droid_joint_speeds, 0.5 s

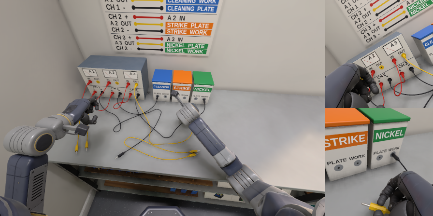R joints 20 36 -54 94 -7 -88 97, 586 -113 50, 38 30 -88, 61 -79 0, 1, tips 17 34 106, 18 56 108, 7 45 65, -10 42 58, -21 41 53. L joints 85 33 -65 129 41 -69 10, 471 271 179, 47 -15 -87, -88 0 -48, 10, tips 17 -29 106, 18 -65 108, 7 -44 74, -10 -40 66, -21 -39 60. Torso joints 498. Base. Head 0 46. Camera 114 1 581, 70 0 -72, 0 -100 0

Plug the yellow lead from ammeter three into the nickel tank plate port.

[-0.22, 0.22, 0.24, -0.43, -0.18, -0.46, 0.64, 1.00, 0.002, 0.003, -0.001, 0.000, 0.000, 0.000, 0.000, 0.000, -0.001, 0.000, 0.000, -0.002, -0.001, 0.002, -0.002, 0.00, 0.00, 0.00, 0.00, 0.00, 0.00, 0.00, 0.89, 0.000, 0.000, 0.000, 0.000, 0.000, 0.000, 0.000, 0.000, 0.000, 0.000, 0.000, 0.000, 0.000, 0.000, 0.000, 0.000, 0.000, 0.000, 0.000, 0.00, 0.00]
